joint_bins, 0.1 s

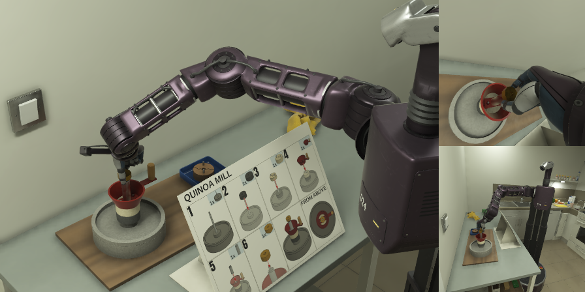R joints 95 45 -126 64 76 -82 125, 537 -436 195, 0 1 -100, -20 -98 -1, 15, tips 14 21 104, 12 59 106, 5 38 53, -8 35 47, -18 35 43. Torso joints 827. Base. Camera 577 884 1175, -16 -81 -57, -98 19 1

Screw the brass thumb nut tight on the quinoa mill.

128 128 127 128 129 128 128 0 128 128 128 128 127 128 128 128 128 128 129 128 128 128 128 127 128 128 128
